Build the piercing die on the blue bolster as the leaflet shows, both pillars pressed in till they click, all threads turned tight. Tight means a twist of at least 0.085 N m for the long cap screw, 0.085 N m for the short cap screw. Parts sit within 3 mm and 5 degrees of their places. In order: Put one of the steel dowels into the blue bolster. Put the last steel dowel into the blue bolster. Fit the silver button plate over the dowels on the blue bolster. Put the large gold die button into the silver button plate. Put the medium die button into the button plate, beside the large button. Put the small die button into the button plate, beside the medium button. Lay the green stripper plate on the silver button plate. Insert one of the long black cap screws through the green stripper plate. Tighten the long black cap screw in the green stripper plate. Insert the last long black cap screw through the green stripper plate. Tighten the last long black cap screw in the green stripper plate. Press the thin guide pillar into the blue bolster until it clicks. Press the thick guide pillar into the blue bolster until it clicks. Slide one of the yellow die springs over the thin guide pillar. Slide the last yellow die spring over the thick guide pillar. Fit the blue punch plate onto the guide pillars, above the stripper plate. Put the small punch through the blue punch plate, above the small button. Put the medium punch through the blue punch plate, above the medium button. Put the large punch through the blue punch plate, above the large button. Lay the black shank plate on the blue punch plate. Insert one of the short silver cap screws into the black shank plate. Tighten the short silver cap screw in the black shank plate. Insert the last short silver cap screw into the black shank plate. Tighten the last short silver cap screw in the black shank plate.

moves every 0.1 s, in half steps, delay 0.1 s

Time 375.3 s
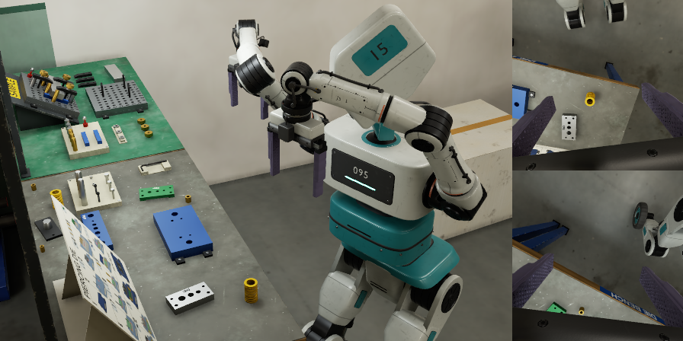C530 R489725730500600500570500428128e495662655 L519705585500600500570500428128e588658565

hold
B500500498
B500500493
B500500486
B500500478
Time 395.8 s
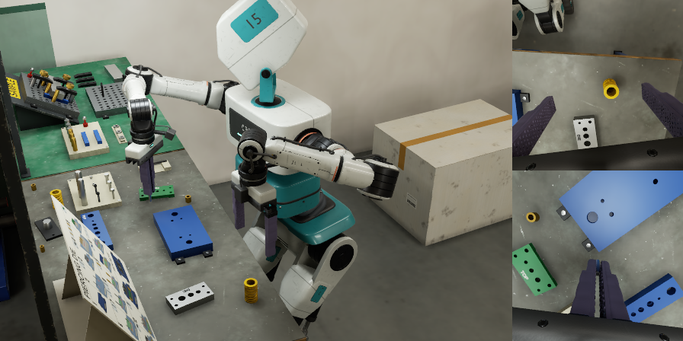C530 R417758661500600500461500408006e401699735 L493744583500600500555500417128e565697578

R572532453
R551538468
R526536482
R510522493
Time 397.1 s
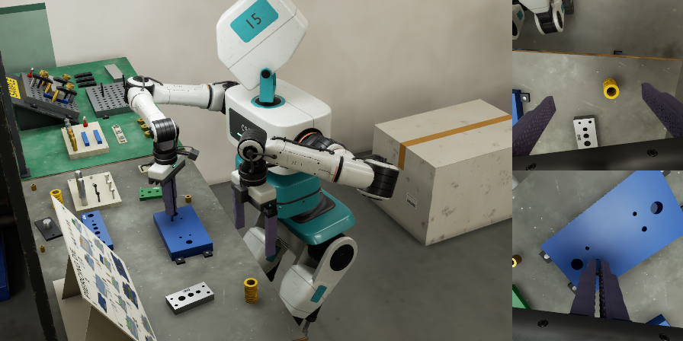C530 R432768652500600500461500408006e404703722 L493744583500600500555500417128e565697578

hold
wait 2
R500510500
R500520500
R500520500
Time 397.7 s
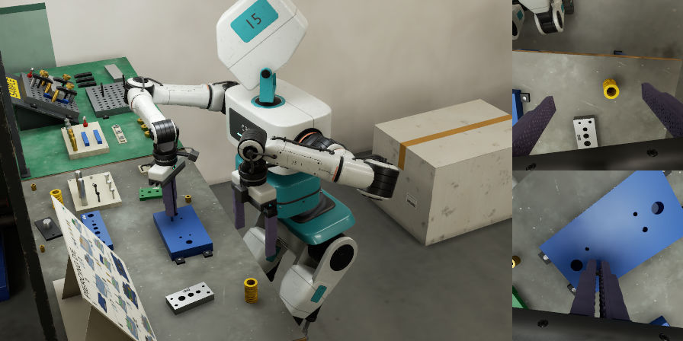C530 R432770652500600500461500408006e404704722 L494744583500600500555500417128e565697578

R500514500
R500508500
hold
hold
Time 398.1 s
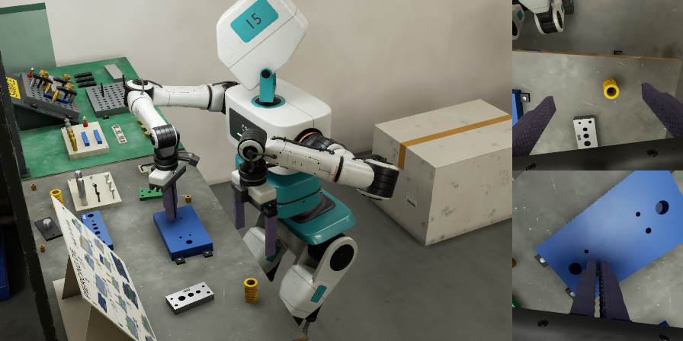C530 R432773652500600500461500408006e404705721 L493744583500600500555500417128e565697578

R500502500500500500512
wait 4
R500500500
hold
hold
R500490500
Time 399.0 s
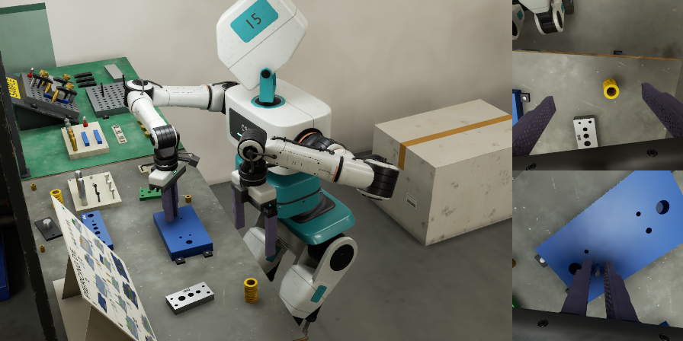C530 R432773652500600500461500408018e403705721 L493744583500600500555500417128e565697578

R500480500
R500472500
R497466502500500500506
R480452513
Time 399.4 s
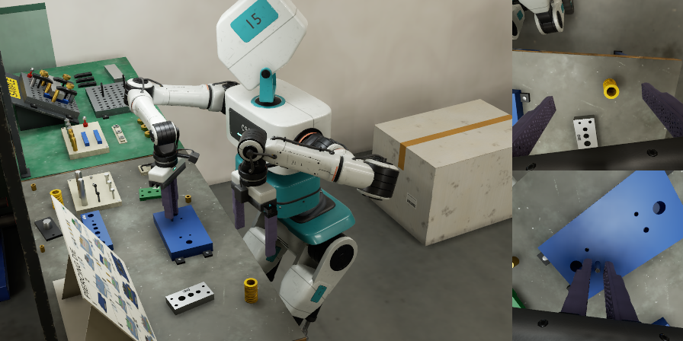C530 R432770652500600500461500408018e404704722 L493744583500600500555500417128e565697578

R460442527
R437456545e489480558
R421480561
R412494567
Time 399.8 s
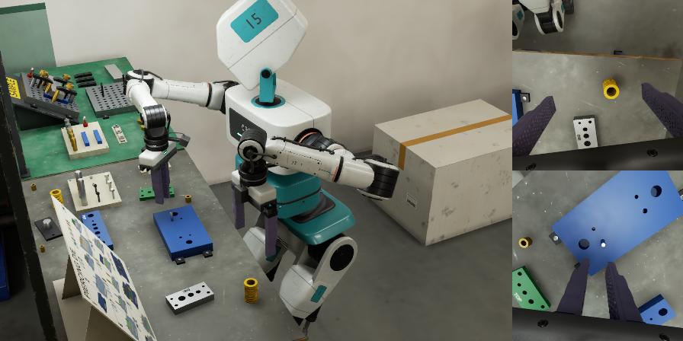C530 R423759658500600499461500408024e403699730 L494744583500600500555500417128e565697578

R411498565
R411498565
R412500567
R411500568
